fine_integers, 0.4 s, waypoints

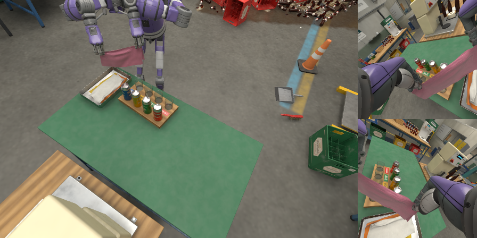R 571 -152 318, -1 -1 -100, 93 38 -1, 0, tips 15 37 125, 17 51 126, 4 50 126, -13 47 122. L 490 22 318, 1 1 -100, -92 -38 -1, 0, tips 14 -44 125, 22 -55 127, 4 -54 125, -12 -47 122. Base. Camera 1418 257 1035, -53 3 -85, -4 100 6
57135,-15241,31760,-17506,-26080,147,0,1511,3723,12461,1680,5143,12565,425,4992,12554,-1281,4677,12169,48994,2223,31776,-26010,17398,-100,0,1437,-4368,12536,2183,-5485,12684,385,-5396,12491,-1244,-4720,12179,0,0,0

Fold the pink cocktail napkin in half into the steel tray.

57128,-15242,31750,-17502,-26084,140,31,1751,6024,11555,1923,3629,11977,468,4416,12255,-1281,4671,12170,48990,2211,31782,-26008,17392,-96,0,1715,-6989,11470,1947,-3807,11967,466,-4754,12180,-1208,-4753,12204,-284,-3178,460
